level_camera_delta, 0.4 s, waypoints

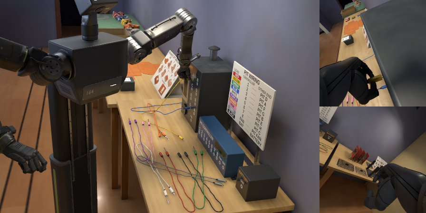R -340 649 873, 33 94 -10, 90 -34 -28, 13, tips 14 22 91, 14 58 91, 6 37 62, -9 34 56, -18 33 50. L 208 709 1917, 37 92 -13, 37 -28 -88, 2, tips 12 -28 89, 16 -47 91, 5 -38 53, -9 -36 47, -19 -35 43. Base. Camera 994, 2 42 91, 100 -5 0

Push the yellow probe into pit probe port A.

R501500500500500500501t500500500i500499500m500500500r500500500l500500499 L508498497462500492499t507484492i503514491m500500500r500500500l500500500 B500500500
